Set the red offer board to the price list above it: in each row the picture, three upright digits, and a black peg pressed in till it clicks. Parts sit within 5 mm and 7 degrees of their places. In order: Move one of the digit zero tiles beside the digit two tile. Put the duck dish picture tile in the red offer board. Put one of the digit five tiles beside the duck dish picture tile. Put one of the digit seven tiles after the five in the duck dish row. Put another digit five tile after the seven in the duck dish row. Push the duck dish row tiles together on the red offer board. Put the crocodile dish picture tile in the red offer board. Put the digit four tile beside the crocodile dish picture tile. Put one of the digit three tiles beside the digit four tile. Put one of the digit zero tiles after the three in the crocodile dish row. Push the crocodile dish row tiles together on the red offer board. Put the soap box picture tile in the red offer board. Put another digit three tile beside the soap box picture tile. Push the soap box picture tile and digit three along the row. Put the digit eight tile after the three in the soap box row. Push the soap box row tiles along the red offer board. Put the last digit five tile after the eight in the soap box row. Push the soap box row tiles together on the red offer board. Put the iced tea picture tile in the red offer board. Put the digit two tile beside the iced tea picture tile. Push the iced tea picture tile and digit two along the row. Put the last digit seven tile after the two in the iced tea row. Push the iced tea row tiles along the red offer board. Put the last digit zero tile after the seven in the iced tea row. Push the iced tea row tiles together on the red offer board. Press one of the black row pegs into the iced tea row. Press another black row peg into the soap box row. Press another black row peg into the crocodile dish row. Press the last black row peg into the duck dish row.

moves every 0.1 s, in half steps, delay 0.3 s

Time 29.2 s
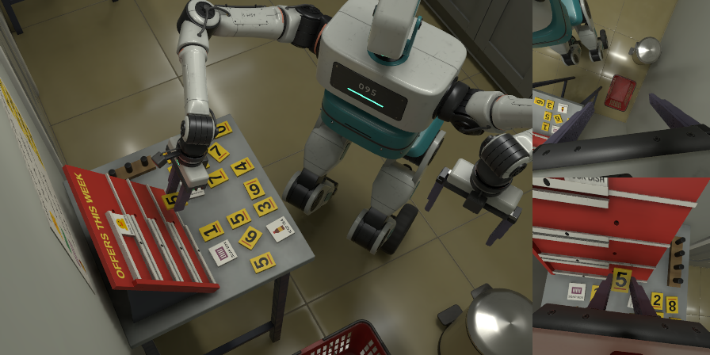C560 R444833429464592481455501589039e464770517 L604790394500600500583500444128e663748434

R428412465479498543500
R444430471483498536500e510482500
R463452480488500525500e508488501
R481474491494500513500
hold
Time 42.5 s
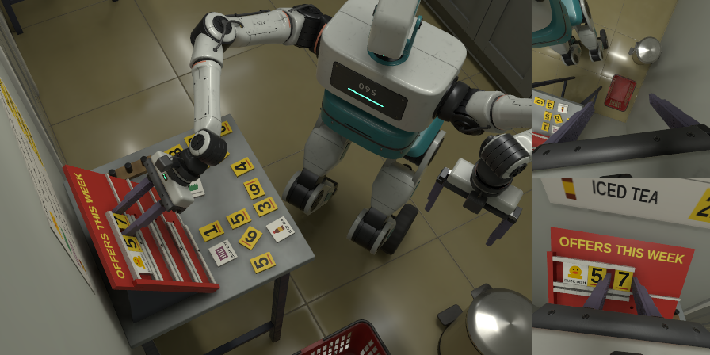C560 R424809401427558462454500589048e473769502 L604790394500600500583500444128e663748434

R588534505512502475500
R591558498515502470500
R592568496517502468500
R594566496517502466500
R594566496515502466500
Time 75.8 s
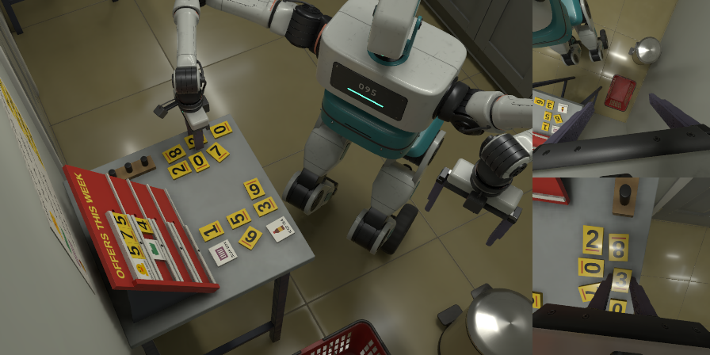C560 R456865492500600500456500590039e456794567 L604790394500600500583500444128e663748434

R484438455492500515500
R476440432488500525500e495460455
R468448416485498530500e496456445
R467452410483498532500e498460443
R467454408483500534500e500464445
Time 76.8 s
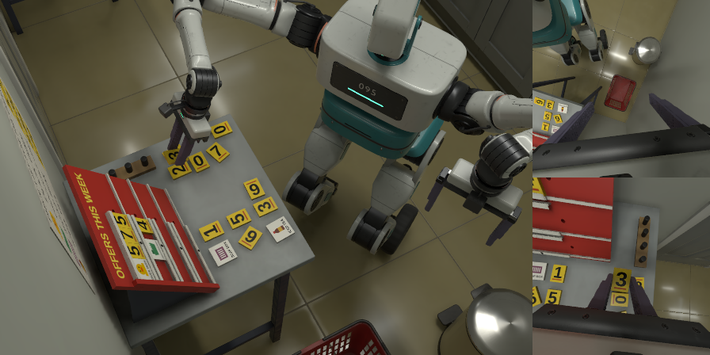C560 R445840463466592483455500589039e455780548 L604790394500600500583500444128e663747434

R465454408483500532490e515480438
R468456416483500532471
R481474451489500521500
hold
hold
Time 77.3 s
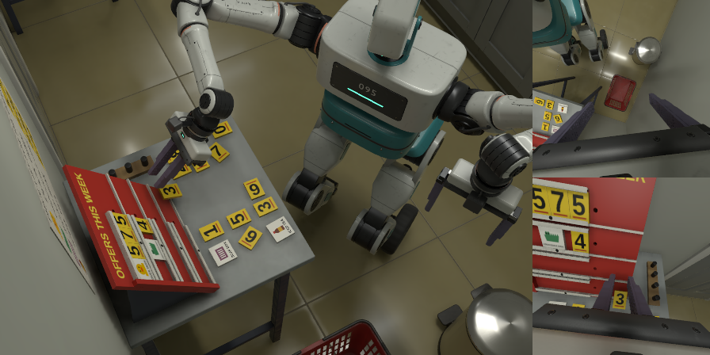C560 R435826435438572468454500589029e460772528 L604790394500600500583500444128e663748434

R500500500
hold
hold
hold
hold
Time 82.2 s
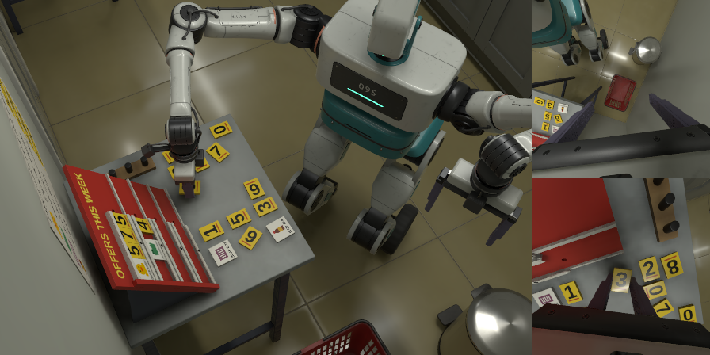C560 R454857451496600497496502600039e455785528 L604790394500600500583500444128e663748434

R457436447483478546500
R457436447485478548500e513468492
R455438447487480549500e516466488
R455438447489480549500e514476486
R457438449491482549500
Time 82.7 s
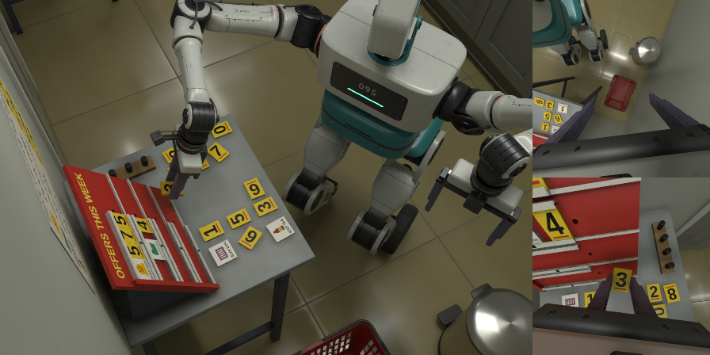C560 R443838438460590480474510596039e458776526 L604790394500600500583500444128e663748434

R459440451493484547500
R466448456494486542500
R474462468495490532500
R488480484
R497494495499498506500
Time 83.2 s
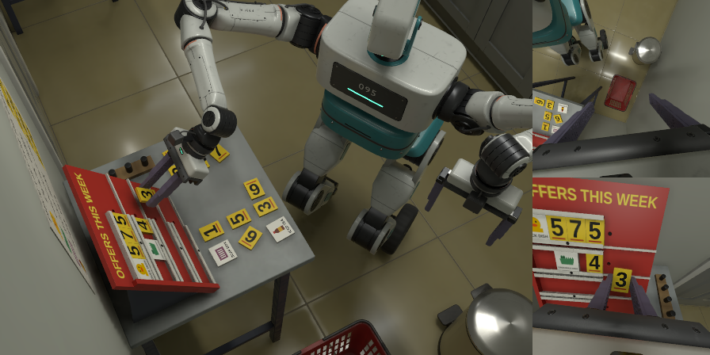C560 R433823425433566466457503590039e461772522 L604790394500600500583500444128e663748434

hold
hold
hold
hold
hold
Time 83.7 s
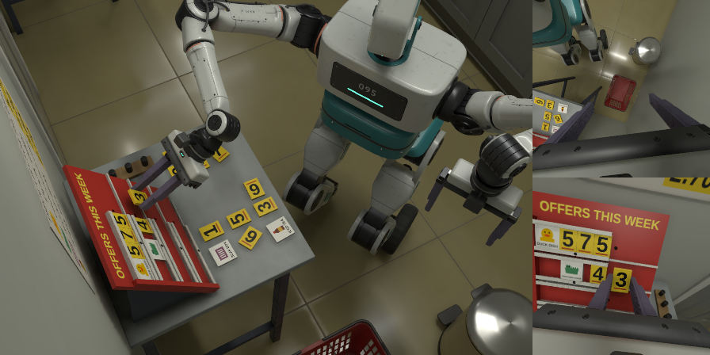C560 R430819422427557462453499588039e462771520 L604790394500600500583500444128e663748434

R488508496498502498500
R477516491
R477520489500500500500
R483520491
R491512495
R498504498500500500510
R500500500500500500509
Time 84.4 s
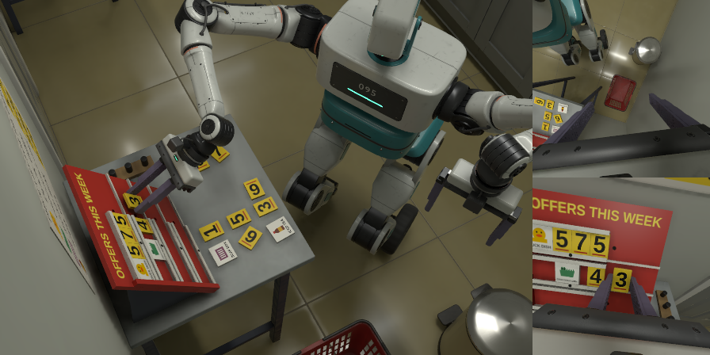C560 R427822420427558462454500589039e462773519 L604790394500600500583500444128e663748434

hold
hold
R502500498
R510500487
R518500472
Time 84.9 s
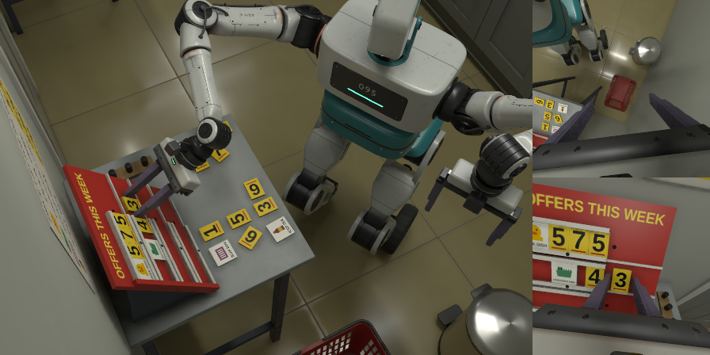C560 R426824420427557462454500589048e462774518 L604790394500600500583500444128e663748434

R525500455e521494455
R528500446e528494446
R526500451
R519502464
R509500481
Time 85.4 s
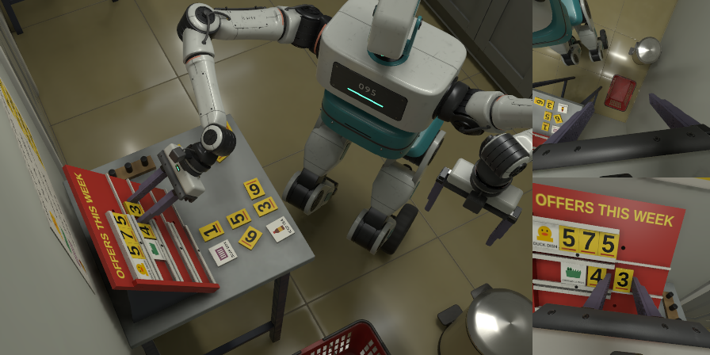C560 R430823412427557462454500589048e466773509 L604790394500600500583500444128e663748434

hold
hold
hold
hold
R515488508
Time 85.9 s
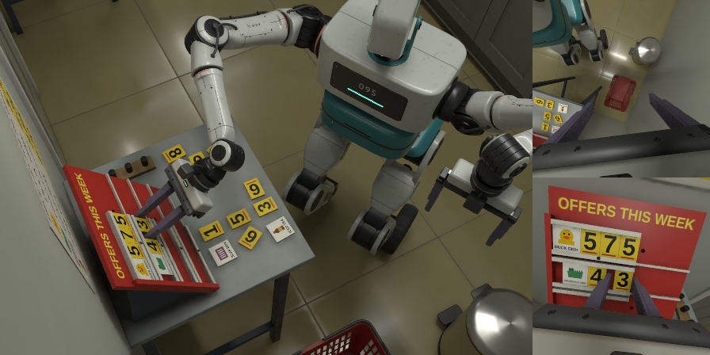C560 R433824406427558463454500589048e468774504 L604790394500600500583500444128e663748434

R532478519500500498500
R544482543503500492500
R548498570508500485500
R545518590511500477500
R540534599514502474500e474494569
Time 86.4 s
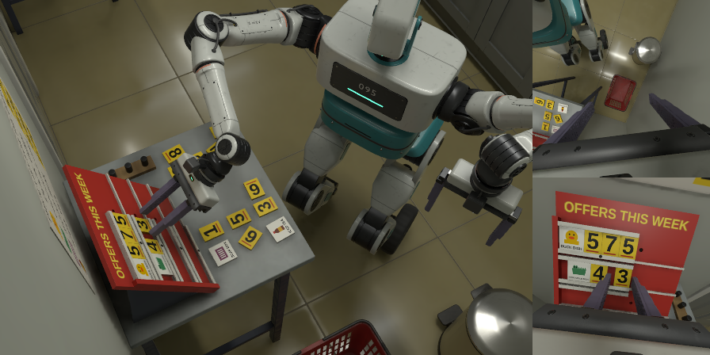C560 R439820411429559463454500589048e468771508 L604790394500600500583500444128e663748434

R537542603514502472500e473502571
R537544605515502470500e473512573
R537544605517500470500e477516573
R537542605517500470500e479522572
R537544605517502470500e483522572
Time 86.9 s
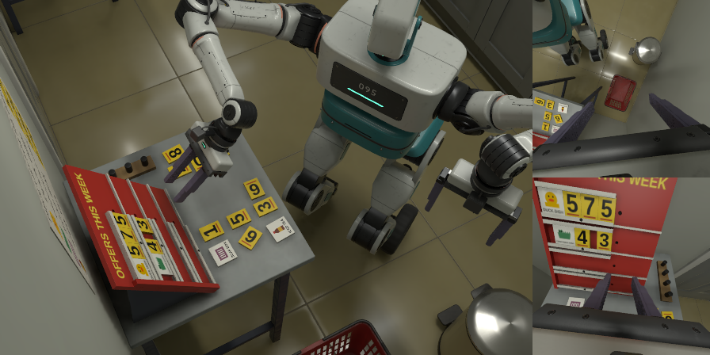C560 R451829437445578470454501589048e460771527 L604790394500600500583500444128e663748434

R537544605517502470500e485528573
R539542605517502470500e487538573
R539542605517500470500e493540574
R537544605516500472500e497544574
R537544605516502472500e501548575
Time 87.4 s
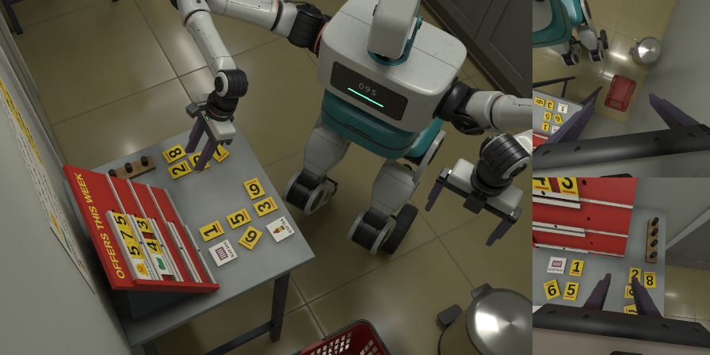C560 R461840465468593482455501589048e456779547 L604790394500600500583500444128e663748433

R537542603517502470500e507548576
R536540598516500472500e511550572
R531532579513500478500e512544556
R520522556509500483500e512530538
R510512528505500491500
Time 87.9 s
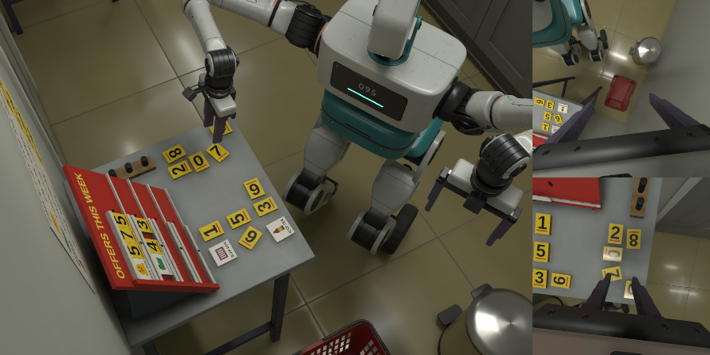C560 R471851493493600495455501589048e457792569 L604790394500600500583500444128e663748434

hold
hold
R500500500
hold
hold
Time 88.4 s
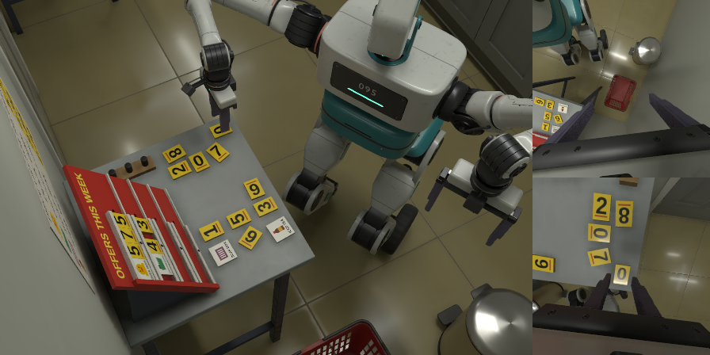C560 R473854500500600499455501589048e458796574 L604790394500600500583500444128e663748434

hold
R500514500
R500528502
R500538502
R500542502
R500536500
R500524500
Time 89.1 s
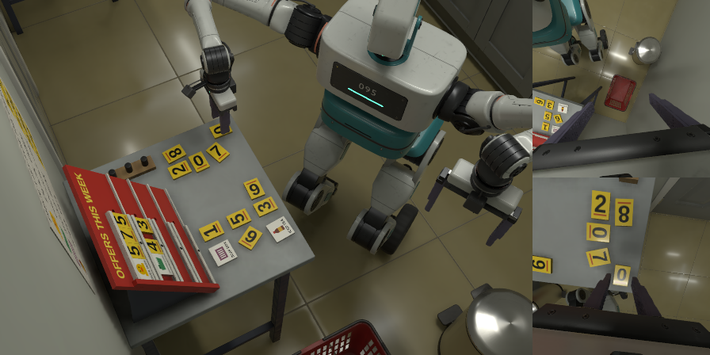C560 R473858501500600500455500589048e458797574 L604790394500600500583500444128e663748434

R500512500
hold
R500502500500500500460
R500502500500500500460
R500502500500500500460
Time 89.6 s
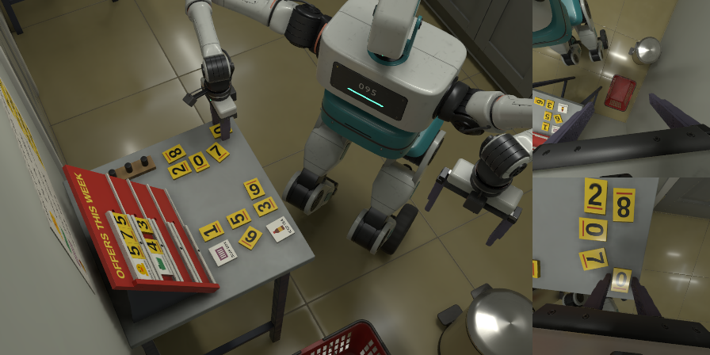C560 R473865501500600500455500589048e458798575 L604790394500600500583500444128e663748434

R500502500500500500460
R500502500
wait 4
R500484500
R497464495
R486446474495500507500
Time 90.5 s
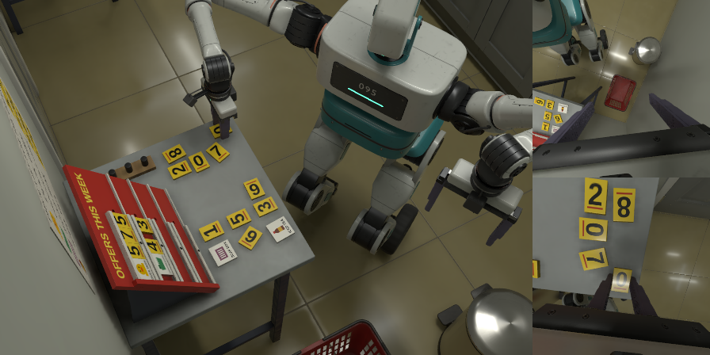C560 R473865501500600500455500589039e458798574 L604790394500600500583500444128e663748434

R475440452492500515500
R464446432491500521500e487452452
R454454418488500527500
R451458412486500528500
R451460410484500528500
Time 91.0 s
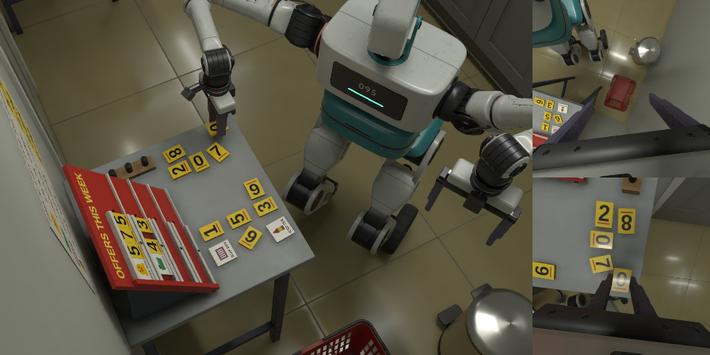C560 R469853494493600496455500589039e456791567 L604790394500600500583500444128e663748434

R451458410483500530500
R451458410483498530500e502464444
R451458412483498530500e506464446
R449458411484500528500
R449458409484500528500
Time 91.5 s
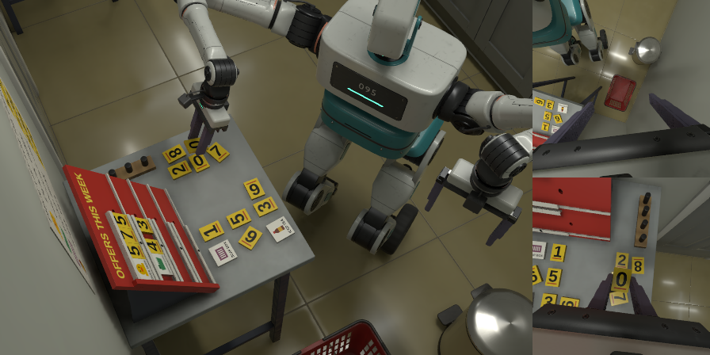C560 R457842472470594485455500589039e455783553 L604790394500600500583500444128e663748434

R451458410485498530500
R451458412485498530500
R451458412483500530500e513486443
R451460412484500528500e517486444
R454462418486498528500
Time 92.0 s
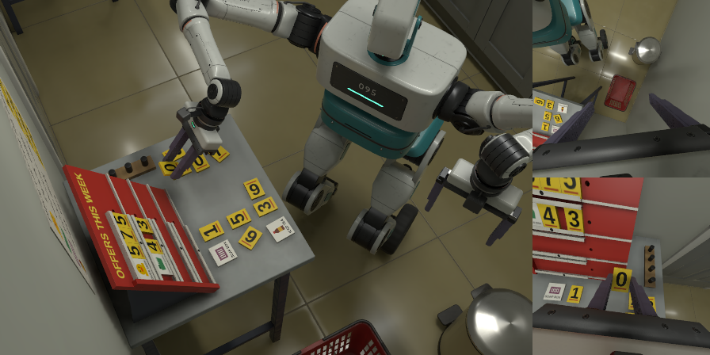C560 R443830445444578472454500589039e458774534 L604790394500600500583500444128e663748434

R463470436489498523500
R474480456492498515500
R487488478
hold
R500500500
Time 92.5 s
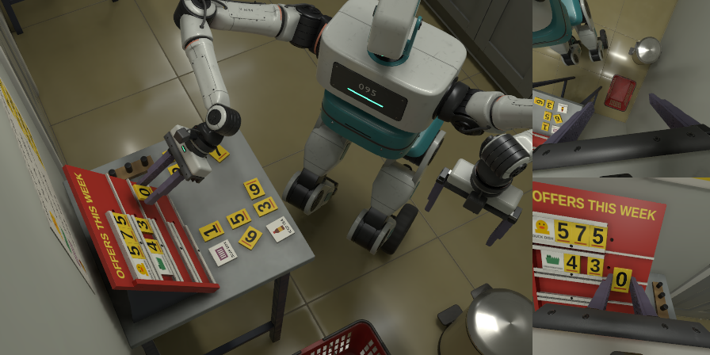C560 R431820424428559463454500589039e461773521 L604790394500600500583500444128e663748434

hold
hold
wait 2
R488508496
R479516491
R477522489
